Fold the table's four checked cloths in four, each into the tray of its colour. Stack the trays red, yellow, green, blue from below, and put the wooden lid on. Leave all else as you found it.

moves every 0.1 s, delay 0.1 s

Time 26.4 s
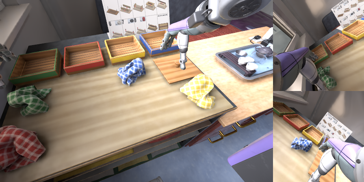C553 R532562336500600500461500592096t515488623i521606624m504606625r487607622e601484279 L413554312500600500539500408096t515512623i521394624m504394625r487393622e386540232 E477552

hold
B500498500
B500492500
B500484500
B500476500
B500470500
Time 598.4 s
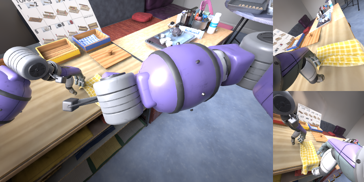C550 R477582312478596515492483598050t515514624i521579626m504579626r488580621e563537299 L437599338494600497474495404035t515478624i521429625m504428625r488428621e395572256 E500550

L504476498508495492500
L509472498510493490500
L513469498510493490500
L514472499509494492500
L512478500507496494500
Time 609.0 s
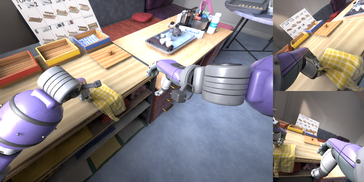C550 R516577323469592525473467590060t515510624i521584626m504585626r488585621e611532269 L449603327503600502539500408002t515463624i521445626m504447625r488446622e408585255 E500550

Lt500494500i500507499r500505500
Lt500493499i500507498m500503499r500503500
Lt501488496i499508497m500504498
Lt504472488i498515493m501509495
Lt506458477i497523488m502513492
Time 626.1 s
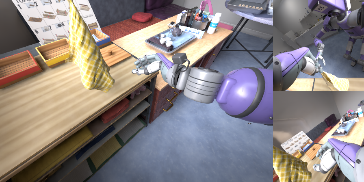C550 R502568334413542524527500596025t515527624i521566625m504567626r488567621e606551270 L459515337508600497407508536000t511446620i520462621m502449628r488453622e420507292 E500550

hold
hold
hold
hold
hold
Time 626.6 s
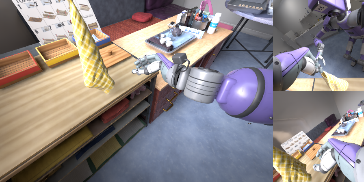C550 R502568334413542524527500596025t515527624i521566625m504567626r488567621e606551270 L459515337508600497407508536000t511446620i520462621m502449628r488453622e420507292 E500550

hold
hold
hold
hold
hold
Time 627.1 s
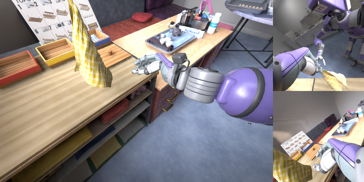C550 R502568334413542524527500596025t515527624i521566625m504567626r488567621e606551270 L459515337508600497407508536000t511446620i520462621m502449628r488453622e419507292 E500550

hold
hold
hold
hold
hold
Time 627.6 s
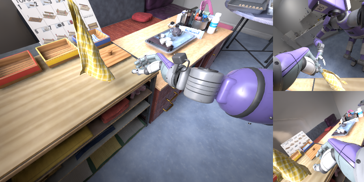C550 R502568334413542524527500596025t515527624i521566625m504567626r488567621e606551270 L459515337508600497407508536000t511446620i520462621m502449628r488453622e419507292 E500550

hold
hold
hold
hold
hold
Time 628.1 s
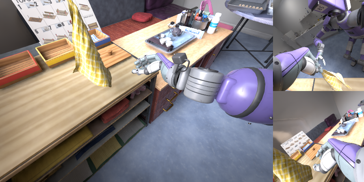C550 R502568334413542524527500596025t515527624i521566625m504567626r488567621e606551270 L459515337508600497407508536000t511446620i520462621m502449628r488453622e420507292 E500550

hold
hold
hold
hold
hold
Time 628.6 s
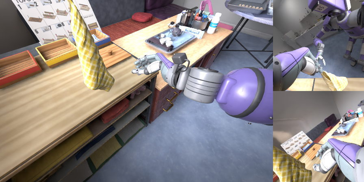C550 R502568334413542524527500596025t515527624i521566625m504567626r488567621e606551270 L459515337508600497407508536000t511446620i520462621m502449628r488453622e420507292 E500550

hold
hold
hold
hold
hold
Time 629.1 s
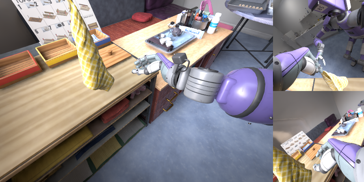C550 R502568334413542524527500596025t515527624i521566625m504567626r488567621e606551270 L459515337508600497407508536000t511446620i520462621m502449628r488453622e420507292 E500550

hold
hold
hold
hold
hold
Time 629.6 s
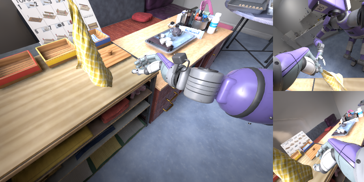C550 R502568334413542524527500596025t515527624i521566625m504567626r488567621e606551270 L459515337508600497407508536000t511446620i520462621m502449628r488453622e420507292 E500550

hold
hold
hold
hold
hold
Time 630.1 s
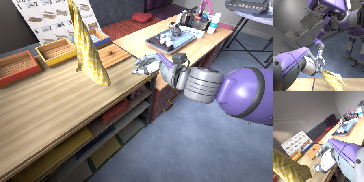C550 R502568334413542524527500596025t515527624i521566625m504567626r488567621e606551270 L459515337508600497407508536000t511446620i520462621m502449628r488453622e420507292 E500550

hold
hold
hold
hold
hold
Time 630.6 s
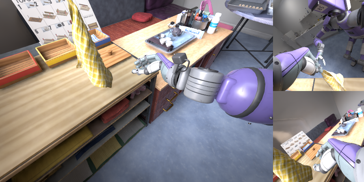C550 R502568334413542524527500596025t515527624i521566625m504567626r488567621e606551270 L459515337508600497407508536000t511446620i520462621m502449628r488453622e420507292 E500550

hold
hold
hold
hold
hold
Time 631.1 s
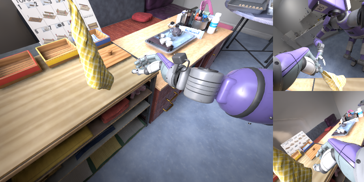C550 R502568334413542524527500596025t515527624i521566625m504567626r488567621e606551270 L459515337508600497407508536000t511446620i520462621m502449628r488453622e420507292 E500550

hold
hold
hold
hold
hold
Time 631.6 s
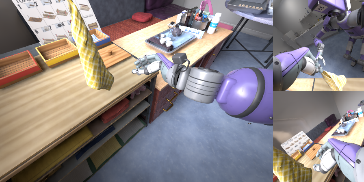C550 R502568334413542524527500596025t515527624i521566625m504567626r488567621e606551270 L459515337508600497407508536000t511446620i520462621m502449628r488453622e420507292 E500550

hold
hold
hold
hold
hold
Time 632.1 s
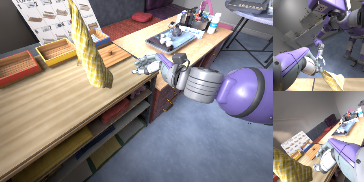C550 R502568334413542524527500596025t515527624i521566625m504567626r488567621e606551270 L459515337508600497407508536000t511446620i520462621m502449628r488453622e420507292 E500550

hold
hold
hold
hold
hold
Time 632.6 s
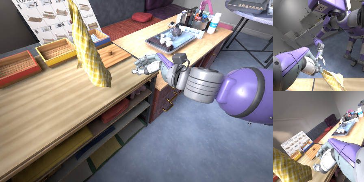C550 R502568334413542524527500596025t515527624i521566625m504567626r488567621e606551270 L459515337508600497407508536000t511446620i520462621m502449628r488453622e420507292 E500550

hold
hold
hold
hold
hold
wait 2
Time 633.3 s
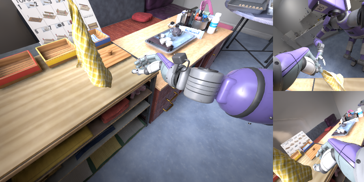C550 R502568334413542524527500596025t515527624i521566625m504567626r488567621e606551270 L459515337508600497407508536000t511446620i520462621m502449628r488453622e420507292 E500550

hold
hold
hold
hold
hold
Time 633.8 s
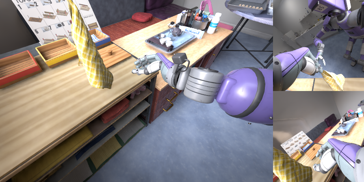C550 R502568334413542524527500596025t515527624i521566625m504567626r488567621e606551270 L459515337508600497407508536000t511446620i520462621m502449628r488453622e420507292 E500550

hold
hold
hold
hold
hold
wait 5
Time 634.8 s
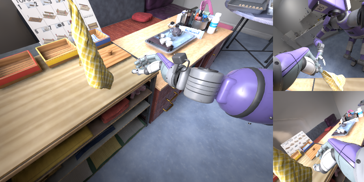C550 R502568334413542524527500596025t515527624i521566625m504567626r488567621e606551270 L459515337508600497407508536000t511446620i520462621m502449628r488453622e420507292 E500550

hold
hold
hold
hold
hold
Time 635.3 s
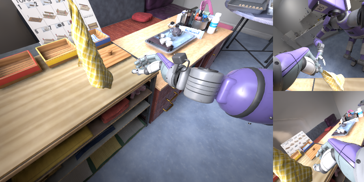C550 R502568334413542524527500596025t515527624i521566625m504567626r488567621e606551270 L459515337508600497407508536000t511446620i520462621m502449628r488453622e420507292 E500550

hold
hold
hold
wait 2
L500500500500498500500
L500500501500496500500
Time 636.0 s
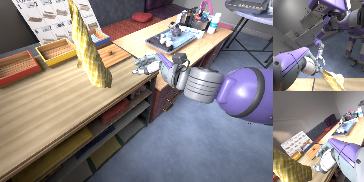C550 R502568334413542524527500596025t515527624i521566625m504567626r488567621e606551270 L459515337508600497407508536000t511446620i520462621m502449628r488453622e420507292 E500550

L499500501500492499500
L499500501500489499500
L499500500500488500500e484501491
L500500501500488500500
L500500501500488499500
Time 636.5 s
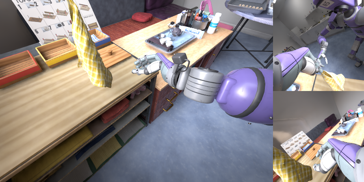C550 R502568334413542524527500596025t515527624i521566625m504567626r488567621e606551270 L459515338508600498403509522000t511445619i520461621m502451627r488453622e415508289 E500550

L500501501500488499500
L499500501500489500500
L499500501500489500500
L500500500500488500500
L499500500500488499500
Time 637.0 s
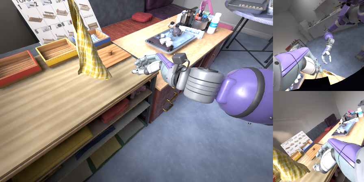C550 R502568334413542524527500596025t515527624i521566625m504567626r488567621e606551270 L459515339509600500400509501000t511444619i520461621m503452627r488453622e408509286 E500550

L499500501500488499500
L500500501500488499500
L500500501500488500500
L500500500500489500500
L500500501500489500500
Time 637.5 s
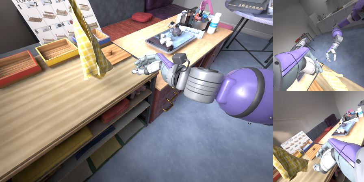C550 R502568334413542524527500596025t515527624i521566625m504567626r488567621e606551270 L459515339509600502403510480000t511444619i520461621m503452626r488453622e403511282 E500550

L499500501500488500500
L500500501500488500500e491498490
L500500500500488499500
L500499500500488499500
L499500501500488500500
